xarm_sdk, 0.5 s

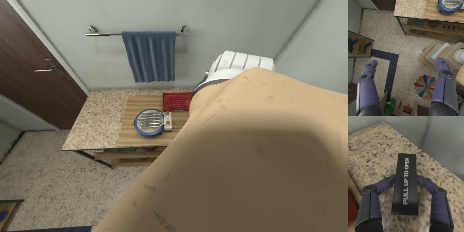R 66 -722 34, -18 -75 -64, -97 23 0, 37, tips 0 -27 145, 0 27 146. L 300 275 591, 38 -20 -90, -71 -69 -15, 126, tips 0 75 146, 0 -74 147. Base. Head -63 55. Camera 69 -65 787, 25 -51 -82, -89 -46 1
right.set_servo_cartesian([65.7, -721.8, 34.3, -179.8, -50.0, -103.6])
right.set_gripper_position(251)
right.move_thumb(0.0, -27.0, 145.3)
right.move_index(0.0, 26.8, 145.8)
left.set_servo_cartesian([300.3, 274.9, 591.0, -170.5, -23.7, -49.7])
left.set_gripper_position(850)
left.move_thumb(0.0, 74.6, 146.0)
left.move_index(0.0, -74.1, 146.5)
base.move(0.0, 0.0, 0.0)
head.move(-62.9, 55.1)

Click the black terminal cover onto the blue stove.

right.set_servo_cartesian([65.7, -719.5, 129.3, -179.8, -50.0, -103.7])
right.set_gripper_position(151)
right.move_thumb(0.0, -1.2, 135.7)
right.move_index(0.0, -11.3, 128.8)
left.set_servo_cartesian([299.8, 275.4, 590.9, -170.5, -23.7, -49.7])
head.move(-62.8, 55.1)
